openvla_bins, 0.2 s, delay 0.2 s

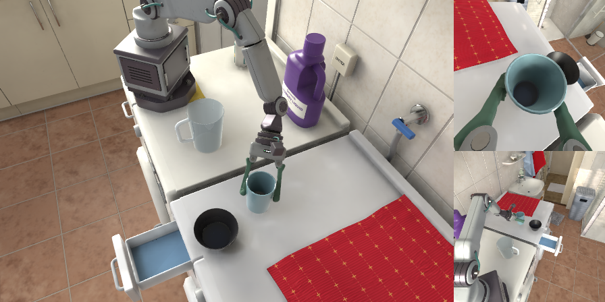R 83 103 812, -18 98 3, -98 -18 13, 66. Camera 1687, 0 -63 -78

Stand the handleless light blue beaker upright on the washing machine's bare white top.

128 133 134 128 128 128 143
